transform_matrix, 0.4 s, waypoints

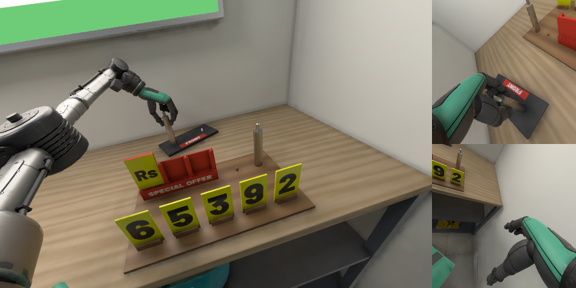R 249 -290 275, 0 -1 -100, 99 17 0, 96, tips 15 -12 123, 21 106 124, 4 106 125, -13 107 122, -28 104 102. L 609 523 115, 0 1 -100, -64 77 1, 17, tips 16 -31 124, 24 -64 125, 6 -62 125, -10 -43 56, -22 -42 51. Base. Head 30 18. Camera 212 48 357, 70 47 -54, 48 -87 -14
right matrix: -0.169 0.986 -0.001 0.249 0.986 0.169 -0.006 -0.290 -0.005 -0.002 -1.000 0.275; gripper: 0.096; thumb: 0.015 -0.012 0.123; index: 0.021 0.106 0.124; middle: 0.004 0.106 0.125; ring: -0.013 0.107 0.122; little: -0.028 0.104 0.102
left matrix: -0.768 -0.641 -0.004 0.609 -0.641 0.768 0.009 0.523 -0.003 0.010 -1.000 0.115; gripper: 0.017; thumb: 0.016 -0.031 0.124; index: 0.024 -0.064 0.125; middle: 0.006 -0.062 0.125; ring: -0.010 -0.043 0.056; little: -0.022 -0.042 0.051
base: 0.000 0.000 0.000
head: 0.523 0.314

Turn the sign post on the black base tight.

right matrix: -0.169 0.986 -0.001 0.248 0.986 0.169 -0.004 -0.291 -0.004 -0.002 -1.000 0.274
left matrix: -0.757 -0.653 -0.005 0.609 -0.653 0.757 0.009 0.522 -0.002 0.010 -1.000 0.117; gripper: 0.012; thumb: 0.016 -0.030 0.124; index: 0.024 -0.065 0.125; middle: 0.006 -0.063 0.125; little: -0.021 -0.042 0.051
